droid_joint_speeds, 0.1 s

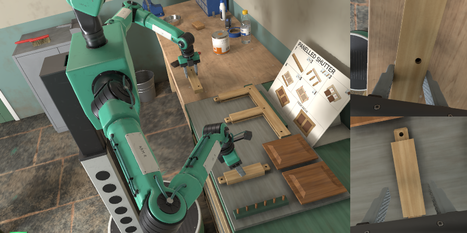R joints 38 75 -64 132 46 -69 60, 441 -340 964, 34 0 -94, 1 -100 0, 62. L joints 75 75 -101 121 -107 71 -41, 431 381 953, 0 0 -100, 100 0 0, 45. Torso joints 765. Base. Camera 216 -1058 1870, 4 77 -64, 97 -19 -18

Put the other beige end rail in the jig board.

[-0.10, -0.14, -0.06, -0.22, -0.15, 0.12, -0.03, 0.43, 0.00, 0.00, 0.00, 0.01, 0.00, 0.00, 0.00, 0.69, 0.000, 0.000, 0.000, 0.00]
